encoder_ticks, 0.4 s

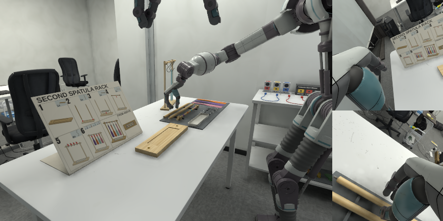R joints 69 34 -81 90 38 -73 77, 715 -100 61, -19 5 -98, 95 -24 -20, 24, tips 22 36 153, 30 80 155, 6 81 155. L joints 14 64 36 105 69 -94 -1, 515 668 482, 0 0 -100, -100 0 0, 119, tips 21 13 152, 30 -130 154, 6 -130 154. Torso joints 549. Base. Camera 420 1089 420, 27 -91 -30, -96 -28 -1
2829,2430,1129,3071,2475,1215,2921,24,22,36,153,30,80,155,6,81,155,2212,2775,2456,3245,2834,974,2040,119,21,13,152,30,-130,154,6,-130,154,549,0,0,2048

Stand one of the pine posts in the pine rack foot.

2822,2426,1128,3063,2468,1222,2923,24,22,35,153,30,80,155,6,80,155,2212,2775,2456,3245,2834,974,2040,119,21,13,152,30,-130,154,6,-130,154,549,0,0,2048
